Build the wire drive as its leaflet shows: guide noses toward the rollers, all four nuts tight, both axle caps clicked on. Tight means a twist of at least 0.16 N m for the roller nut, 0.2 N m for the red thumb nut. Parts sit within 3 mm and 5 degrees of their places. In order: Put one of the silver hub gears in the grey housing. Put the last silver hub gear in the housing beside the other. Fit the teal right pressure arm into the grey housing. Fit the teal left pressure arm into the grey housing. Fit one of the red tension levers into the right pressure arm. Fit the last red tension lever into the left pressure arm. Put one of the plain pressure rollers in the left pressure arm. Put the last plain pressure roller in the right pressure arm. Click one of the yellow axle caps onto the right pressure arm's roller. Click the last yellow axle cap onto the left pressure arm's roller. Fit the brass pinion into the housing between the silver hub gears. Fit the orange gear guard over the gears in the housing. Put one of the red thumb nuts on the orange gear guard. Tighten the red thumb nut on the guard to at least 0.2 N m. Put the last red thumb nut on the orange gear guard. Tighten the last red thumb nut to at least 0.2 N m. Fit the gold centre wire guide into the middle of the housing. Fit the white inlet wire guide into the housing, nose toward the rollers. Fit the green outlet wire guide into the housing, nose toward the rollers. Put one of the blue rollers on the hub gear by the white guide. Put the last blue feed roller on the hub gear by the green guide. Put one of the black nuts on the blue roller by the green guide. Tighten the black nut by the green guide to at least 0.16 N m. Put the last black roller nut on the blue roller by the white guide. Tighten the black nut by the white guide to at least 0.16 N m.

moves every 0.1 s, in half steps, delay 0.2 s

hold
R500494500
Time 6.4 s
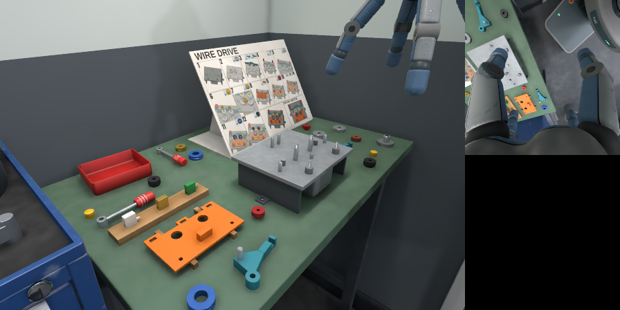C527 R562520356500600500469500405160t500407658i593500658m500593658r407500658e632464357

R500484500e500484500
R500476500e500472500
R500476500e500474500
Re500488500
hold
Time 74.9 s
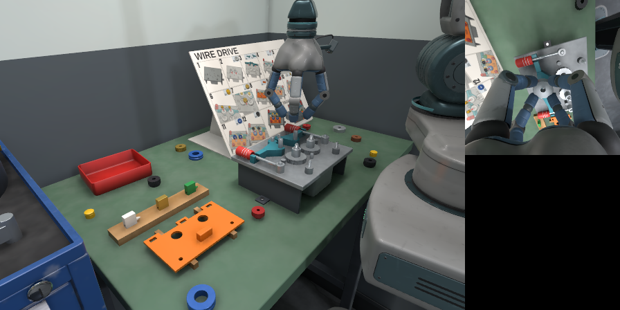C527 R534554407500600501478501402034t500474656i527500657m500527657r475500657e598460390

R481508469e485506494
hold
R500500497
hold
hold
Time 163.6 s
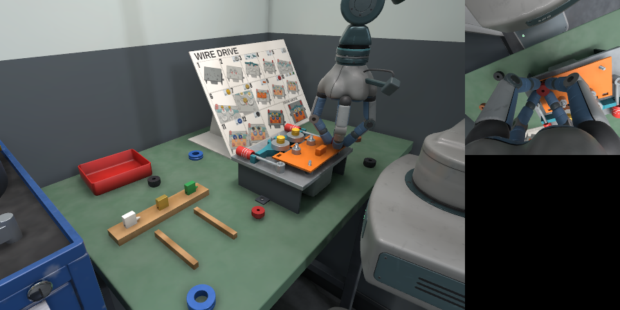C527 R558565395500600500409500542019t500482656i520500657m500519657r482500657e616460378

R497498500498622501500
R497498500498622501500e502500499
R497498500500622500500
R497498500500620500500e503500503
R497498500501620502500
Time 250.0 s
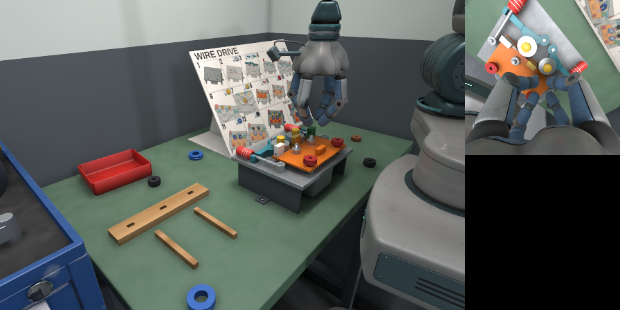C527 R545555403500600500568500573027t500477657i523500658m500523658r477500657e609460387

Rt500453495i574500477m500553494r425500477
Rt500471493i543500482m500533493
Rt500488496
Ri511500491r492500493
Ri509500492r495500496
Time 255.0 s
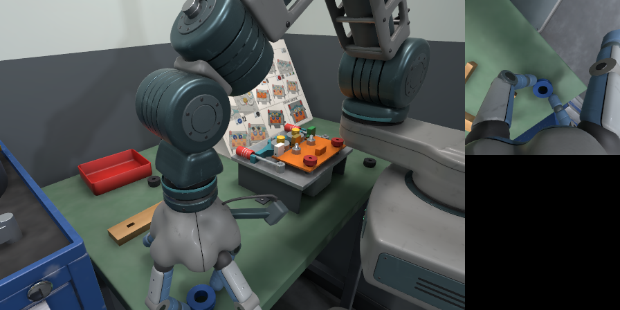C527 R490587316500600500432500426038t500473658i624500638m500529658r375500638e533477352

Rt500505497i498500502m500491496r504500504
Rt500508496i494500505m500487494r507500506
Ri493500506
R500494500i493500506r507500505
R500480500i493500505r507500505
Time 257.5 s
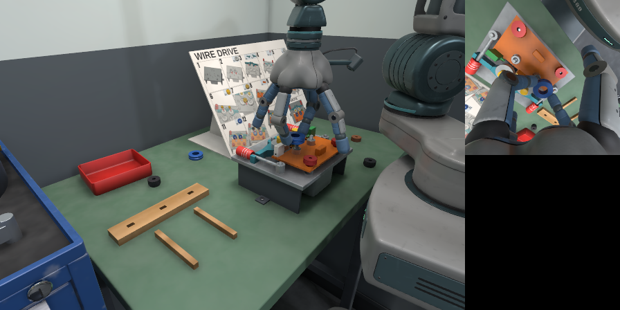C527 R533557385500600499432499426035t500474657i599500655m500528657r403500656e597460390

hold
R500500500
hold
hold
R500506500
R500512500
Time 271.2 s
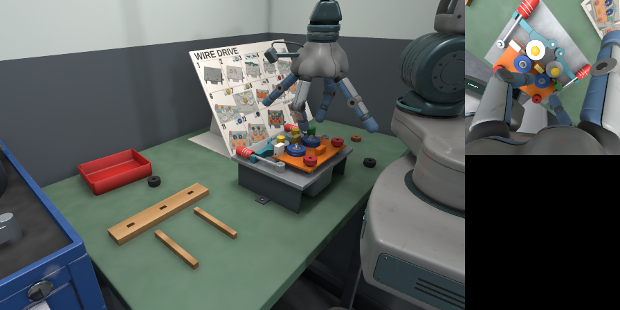C527 R544555398500600500568500574046t500467657i624500638m500532657r376500639e609461387

Rt500491503i496500503m500509503r504500503
Rt500473506i486500511m500529506r513500510
Rt500457504i477500516m500545503r523500516
Rt500451497i474500515m500548498r525500515
Rt500465494i481500510m500537494r519500510
hold
Rt500494498m500510497
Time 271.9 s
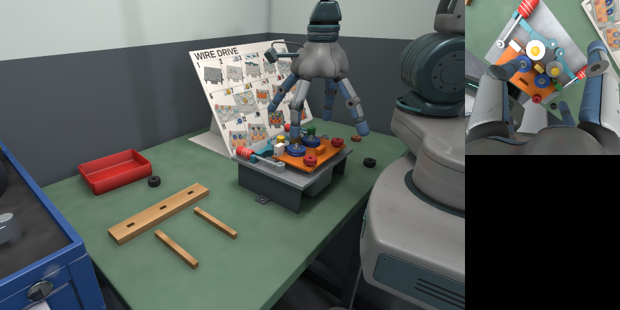C527 R544555398500600500568500574128t500425662i604500653m500572662r396500653e609461387

Rr502500501
R501498502t500506500i493500501m500494500r507500501
R504496502500494500500t500513500i487500500m500487500r513500500
R511494504500488500500t500512500i488500500r512500500
R519492505500476500500t500511500i489500500m500489500r511500500
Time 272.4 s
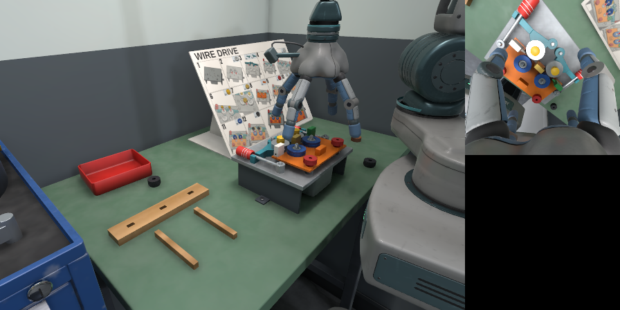C527 R544555398500600500568500574160t500408657i593500657m500592657r407500658e609461387

R528488508500466500500t500512500i489500500m500489500r511500500
R537484513500456500500t500512500i489500500m500488500r511500500e536500490
R544484515499448498500t500511500i489500500m500489500r511500500e540498485
R550490516499440498500t500512500i489500500m500489500r511500500e541500481
R550496518500438500500t500512500i489500500m500489500r511500500
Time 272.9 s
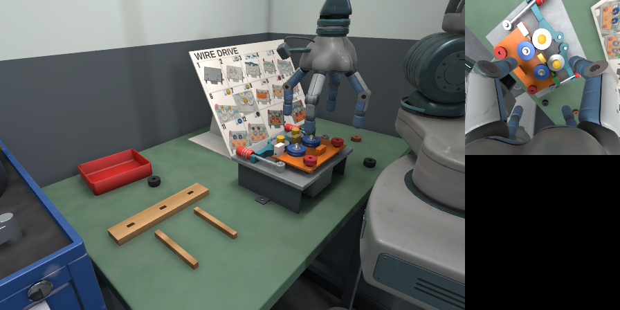C527 R549552400500600500548500588125t500429658i574500658m500573658r426500658e616462386

R550504518500438500500t500512500i489500500m500489500r511500500
R551508517500440500500t500512500i489500500m500489500r511500500
R551516517502440499500t500512500i489500500m500488500r511500500
R548520517502438499500t500512500i488500500m500488500r512500500
R550522516502438499500t500512500i488500500m500488500r512500500
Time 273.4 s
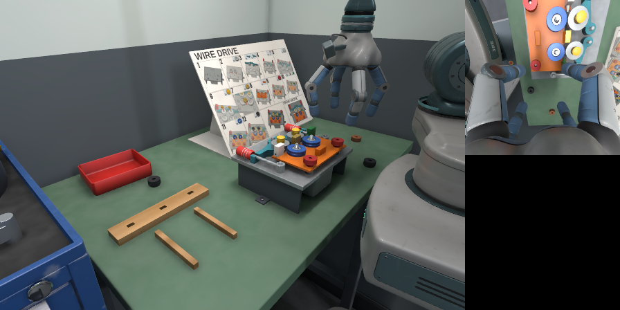C527 R562552405500600500495500600091t500447658i558500658m500557658r442500658e626463379

R551524517500438500500t500513500i487500500m500488500r513500500
R551524517500438500500t500513500i487500500m500487500r513500500
R550524518502440499500t500506500i487500500m500487500r513500500
R548528517502442499500t500502499i497500499m500497499r503500499
R546536514500444500500t500506499i493500498m500493498r507500498
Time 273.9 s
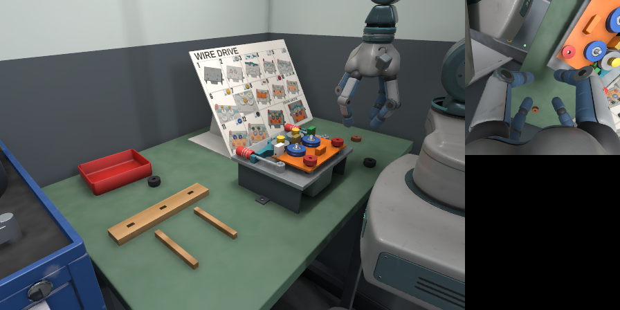C527 R575558409499600500443500582054t500467658i540500658m500539658r460500658e631463372

R536548512500454500500t500502500i494500500m500496500r506500500e469484495
R526556509502466499500t500502499i495500499m500495499r505500499e463492502
R517564501502478499500t500504499i491500498m500491498r509500498e461504509
R508556501500488500500t500499500i499500500m500499500r501500500
R501536504t500498501m500501501
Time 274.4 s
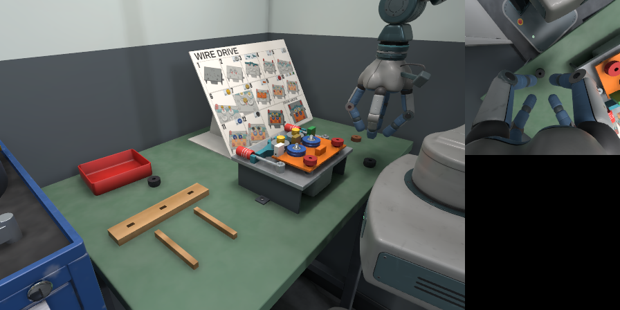C527 R587570412500600500413500549038t500472657i530500657m500529657r470500657e624461372

R501522502501500502500
R499510498
hold
hold
R500500500
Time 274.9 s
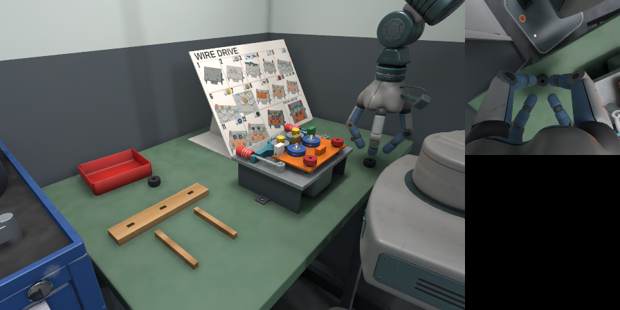C527 R587577413500600500411500546039t500471657i529500657m500529657r471500657e622461375

hold
hold
R500512500
R500526500
R500534500e480512514
R500536500e479514512
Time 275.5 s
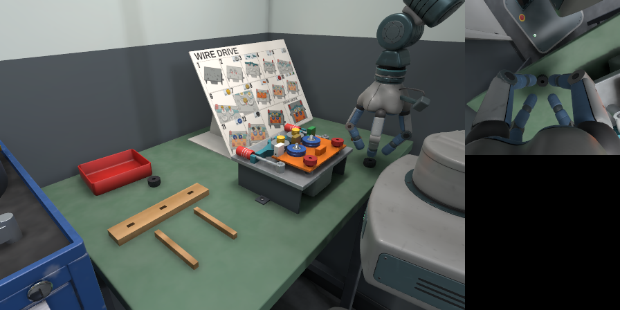C527 R587579413500600500411500546039t500471657i529500657m500529657r471500657e621462375

R500532497
R499524498t500505500i496500500m500495500r504500500
R500514500
Rt500505500i496500500
Rt500505500i496500500m500495500r504500500
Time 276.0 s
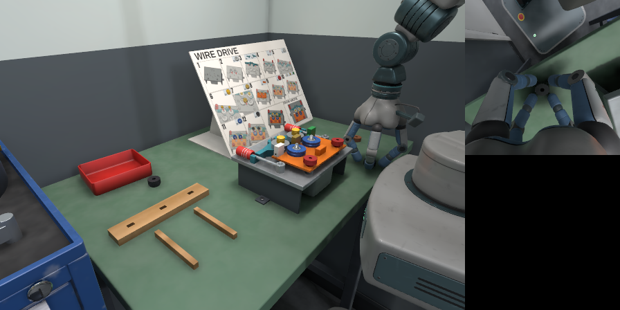C527 R587587413500600500411500546032t500475657i526500657m500526657r474500657e616464380

Rt500505500i496500500m500495500r504500500
Rt500505500i496500500m500495500r504500500
Rt500500499i496500501m500501500r504500501
Rt500503498i498500499m500496498r502500499
Rt500507497i492500496m500490495r508500496
Rt500511496i487500493m500484493r513500493
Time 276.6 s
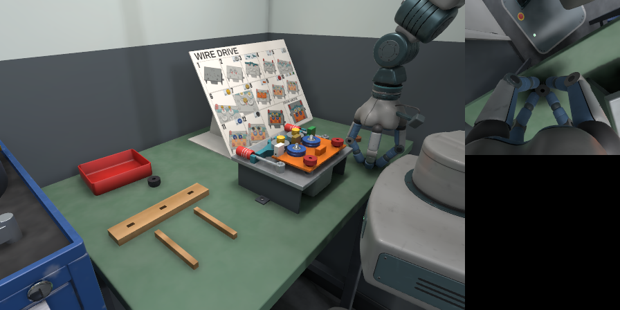C527 R587587413500600500411500546026t500478658i522500658m500523658r478500658e616464380

R500492500t500511495i486500492m500483492r515500492
R500476500i486500493r514500493
R493460498500494500500
R479452494500482500500i487500494
R458444488500464500500
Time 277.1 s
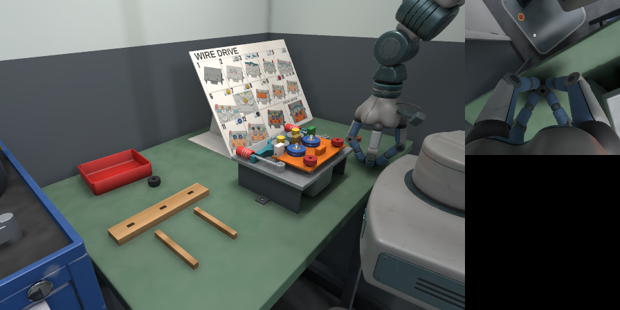C527 R587585413500600500411500546023t500480657i521500657m500522657r479500657e617464378

R439432481500448500500
R423424473499434498500
R415422470499426498500
R408430468500418500500
R402440467500414500500
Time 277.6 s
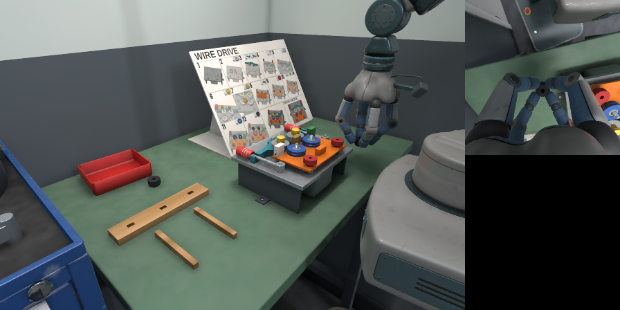C527 R573567408500600500400500505023t500480657i521500657m500522657r479500657e621461374

R402460467500414500500e454504529
R409484469499420498500e442506528
R428500474497436500500
R449506483498458501500
R474506491501478502500
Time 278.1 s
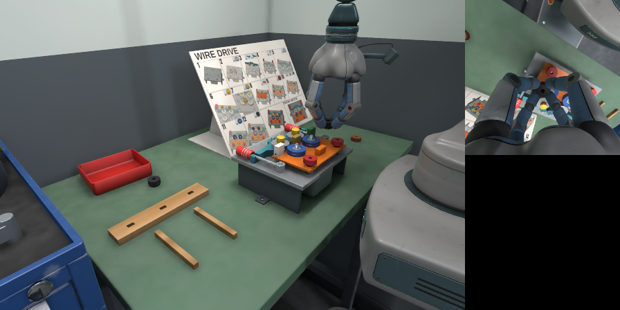C527 R551556401500600500418500442023t500480657i521500657m500522657r479500657e613461379

R491502495501490502500
hold
R498500501
hold
hold
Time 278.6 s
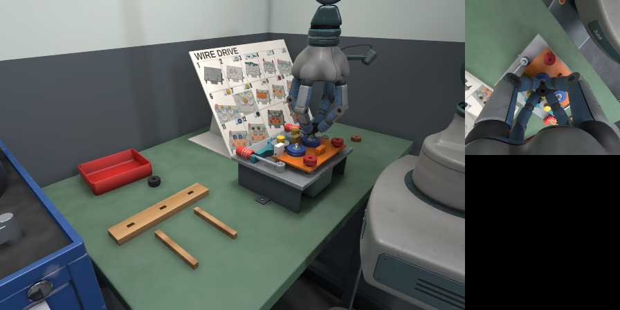C527 R544557398500600500433500426023t500480657i521500657m500522657r479500657e608462382

R500504500
R501506502
R501508502
R500508500
R500510500
R500510500
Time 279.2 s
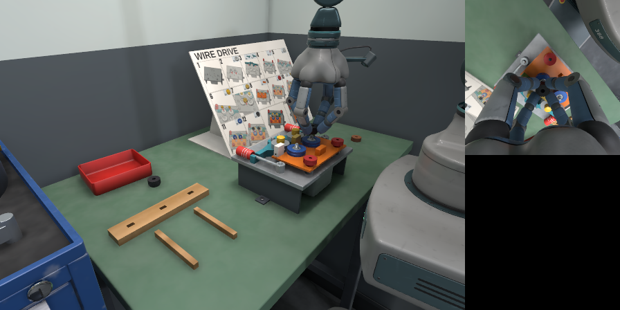C527 R544558398500600500432500426023t500480657i521500657m500522657r479500657e607462382

R500512500
R500510500
R500506500
hold
hold
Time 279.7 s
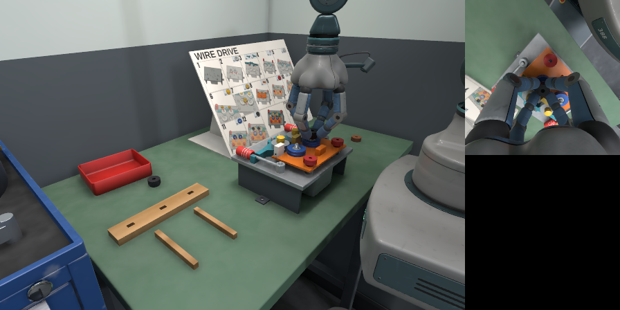C527 R544561398500600500432500426023t500480657i521500657m500522657r479500657e606462382

Rt500505498i493501497m500492496r507501497
R498500501t500499500i499500500m500501500r499500500
R498490501500498500500t500498500i502500500m500502500r498500500
R500482500t500503499i496500499m500494498r504500499
R500480500500490500500t500514494i480500491m500479490r519500491
R500488500500478500500t500520489i470500482m500469482r529500483
R497494500500466500500t500518490i473500483m500473483r527500483
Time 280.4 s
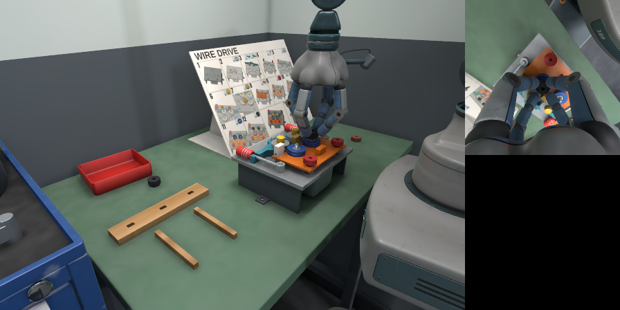C527 R544558398500600500433500425021t500480657i521500657m500521657r480500656e607462382

R499496498500462500500t500493505i508500506m500508506r492500506
R500498500500468500500t500498502i499500501m500499501r500500501
R500500500500478500500t500507496i486500492m500487492r513500493
R500508500500488500500t500496502i505500503m500505503r495500503
R500516500500500500500
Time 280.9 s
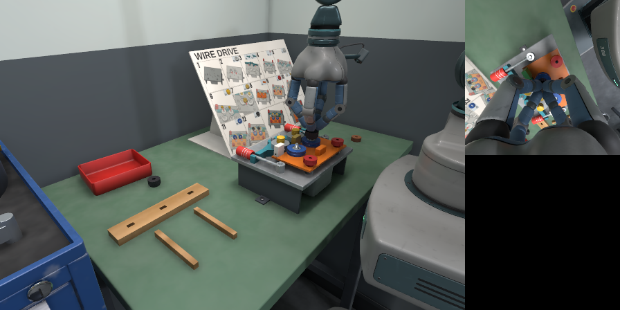C527 R544557398500600500456500410007t500487655i512500655m500512654r488500654e608461383

R500512500500508500500
R500500500500498500500t500495503i506500503m500506503r495500503
Rt500494503i507500503m500507503r496500502
Rt500497502i507500503
Rt500499500i507500503m500502501
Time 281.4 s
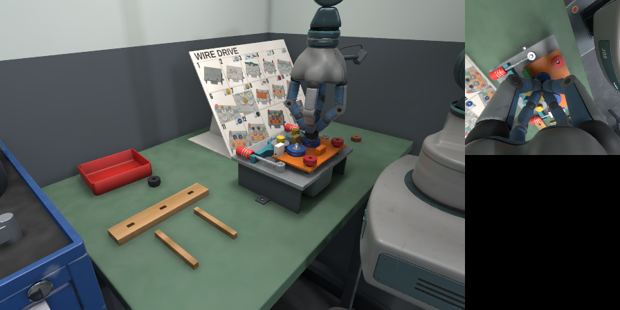C527 R544557398499600500459500409014t500483657i514500656m500516657r483500657e607461383

Rt500501500i508500503m500499500
R503504500500506500500t500501499i509500503
R503510500499526498500
R504516499500550497500i509500504
R502516499500580497500i511500505
R502514499500604500500
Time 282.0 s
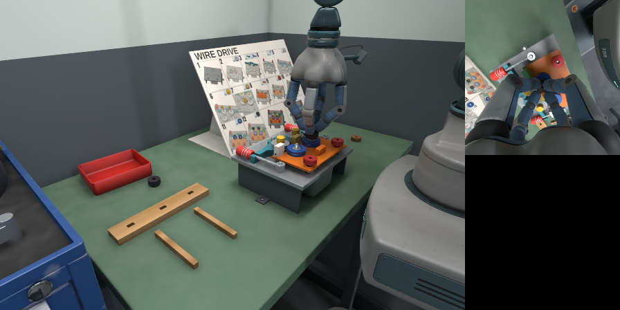C527 R544558398499600500453500412017t500482657i515500655m500518658r482500658e607461383

R502514499500616500500i513500506
R502514499500620500500i514500506
R500514500500620500500i515500507
R499514498500620500500m500500499
R499514498500618500500i516500507
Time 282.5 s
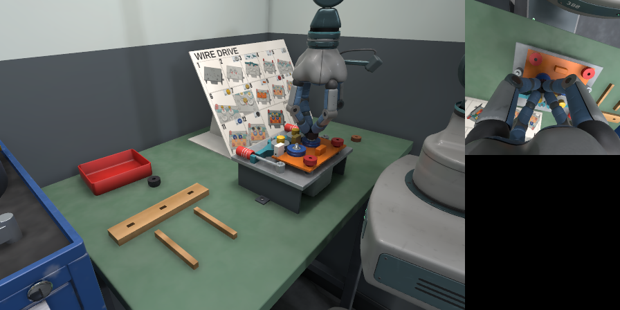C527 R544558398500600500402500480017t500482657i514500655m500518658r482500658e607462383

R499514498500618500500i517500508
R500514500500620500500i518500508
R498514501500620497500i519500508e493500504
R498514501500620497500i520500509
R498514501500618497500i521500509m500500501
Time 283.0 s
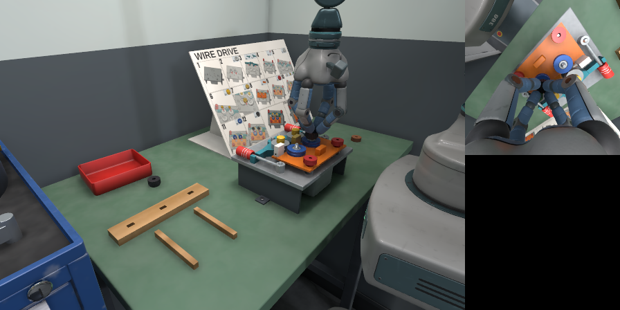C527 R544558398499600500442500582017t500482657i514500655m500518657r482500658e607462382

R498514501502620499500i522500509
R498516501500620500500i523500509
R500516503500620500500i524500509e494500505
R500514503499618498500i526500510e492498509
R500516503497618497500
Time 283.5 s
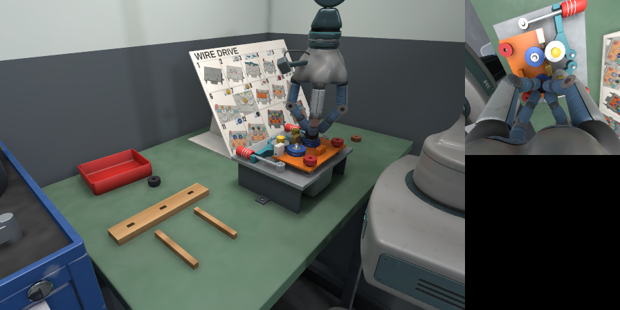C527 R544558398499600500532500595017t500482657i513500655m500518658r482500658e607462381

R500516503499618498500i527500510
R501516502500602497500i529500509
R500516503499580498500i529500509
R501518504499546498500i530500509
R503518503499518498500i530500509
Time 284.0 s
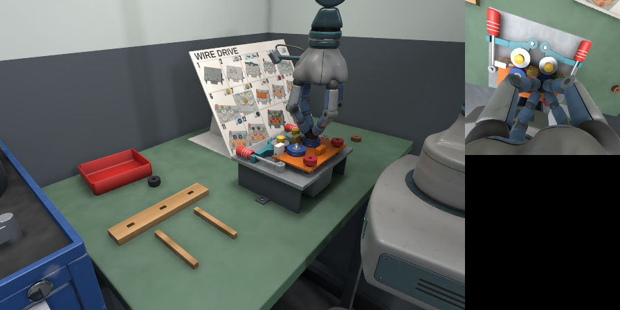C527 R544558398499600501598501518017t500482657i514500656m500518658r482500658e607462381

Ri531500509
Ri532500509
hold
R504514505497488497500i533500509
R504510505497466497500
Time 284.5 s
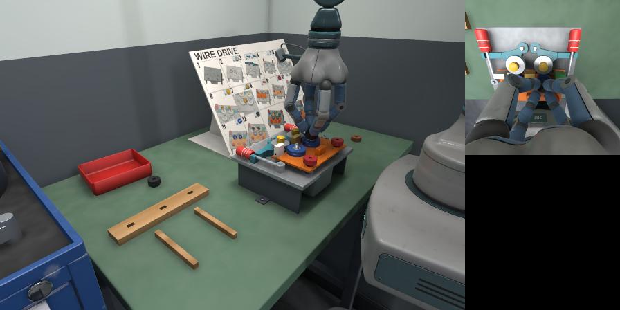C527 R544558398499600502600501504017t500482657i515500657m500518658r482500658e607462381

R502506506499436498500i533500508
R501500504497404500500i516500504
R500496500497386500500i490500497
R500496500500380500500i478500494
R499498498500376500500i475500493e501500502
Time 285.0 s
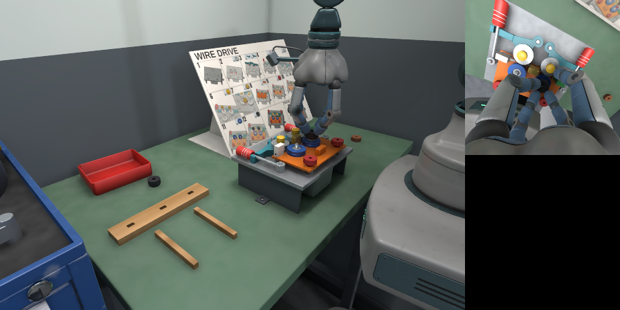C527 R544558398500600500578500563017t500482657i542500664m500518658r481500658e607461383

R499500496500376500500i479500493
R500500500500378500500i491500497
R500500503500380500500i498500499
R500502500500380500500
R499500498500378500500
